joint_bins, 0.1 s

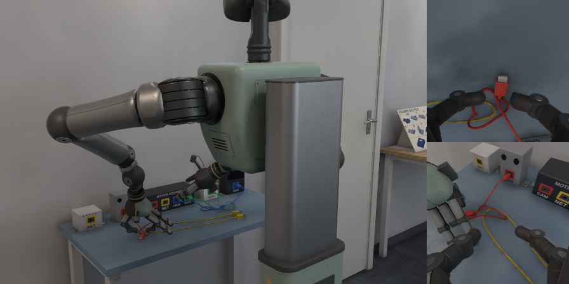R joints 14 42 -53 126 -14 -46 138, 480 -13 923, 62 52 -59, 65 -76 0, 43, tips 0 -31 145, 23 100 131, 0 30 146, -23 102 129. L joints 79 38 -114 101 -45 -18 21, 510 140 804, 19 -19 -96, 59 81 -4, 27, tips 0 23 129, 23 -103 129, 0 -22 130, -23 -103 129. Torso joints 798. Base. Camera -818 795 1423, 79 -58 -20, -59 -80 -1

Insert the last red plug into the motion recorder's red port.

128 128 128 128 128 128 128 87 128 128 128 128 128 128 128 128 128 128 128 128 128 128 128 128 128 128 128 56 128 128 128 128 128 128 128 128 128 128 128 128 128 128 128 128
